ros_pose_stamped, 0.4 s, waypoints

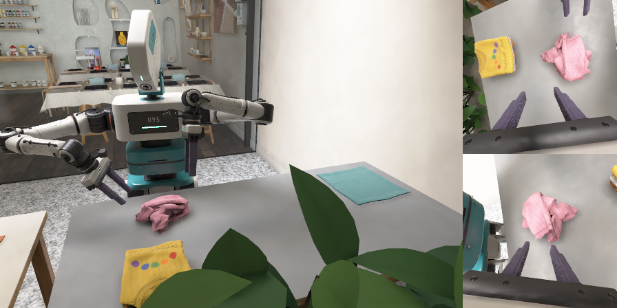R 323 -130 876, -12 56 -82, 88 -32 -35, 52. L 421 119 1001, 27 -9 -96, -96 -11 -26, 70. Base. Camera 1415 45 1478, -90 20 -38, 22 98 0
right_pose: {position: {x: 0.3234, y: -0.1298, z: 0.8760}, orientation: {x: -0.807, y: -0.509, z: -0.105, w: 0.281}}
right_gripper: {position: 0.0521}
left_pose: {position: {x: 0.4211, y: 0.1195, z: 1.0013}, orientation: {x: -0.732, y: 0.667, z: -0.130, w: 0.056}}
left_gripper: {position: 0.0702}
base: {forward: 0.0000, left: 0.0000, turn_left: 0.000}

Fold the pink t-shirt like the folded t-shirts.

right_pose: {position: {x: 0.3162, y: -0.1258, z: 0.8638}, orientation: {x: -0.857, y: -0.385, z: -0.082, w: 0.333}}
right_gripper: {position: 0.0441}
left_pose: {position: {x: 0.4211, y: 0.1196, z: 1.0009}, orientation: {x: -0.732, y: 0.666, z: -0.130, w: 0.057}}
base: {forward: -0.0001, left: 0.0000, turn_left: 0.000}
